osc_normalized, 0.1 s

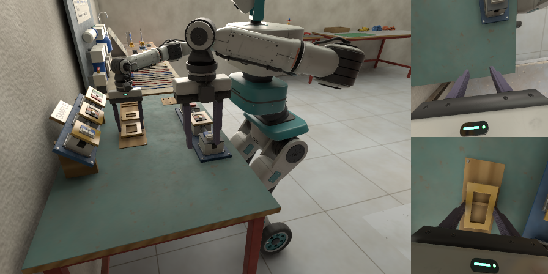R 603 -65 24, 1 9 -100, 100 -3 0, 83. L 428 421 187, 0 0 -100, -100 3 0, 62. Base. Camera 595 950 508, -27 -83 -49, -95 32 -1

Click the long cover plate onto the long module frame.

[0.000, 0.000, 0.044, 0.000, 0.000, 0.000, -0.14, 0.000, 0.000, 0.000, 0.000, 0.000, 0.000, 0.04, 0.000, 0.000, 0.000]
